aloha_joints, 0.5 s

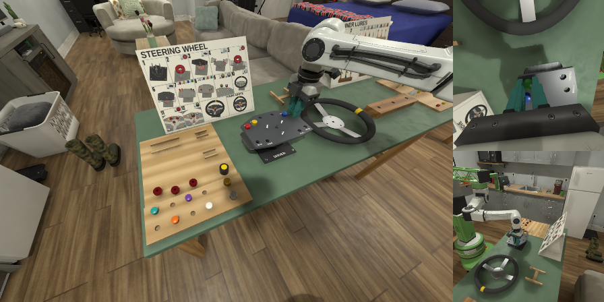R joints 67 89 -90 98 89 -90 -58, 843 -242 101, 0 0 -100, -100 0 0, 17. Torso joints 386. Base. Camera 512 166 446, 58 -24 -78, -39 -92 0
[1.171, 1.555, -1.572, 1.719, 1.558, -1.572, -1.018, 0.19, 0.386, 0.000, 0.000, 0.000]

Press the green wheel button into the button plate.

[1.172, 1.552, -1.573, 1.720, 1.555, -1.572, -1.018, 0.08, 0.386, 0.000, 0.000, 0.000]
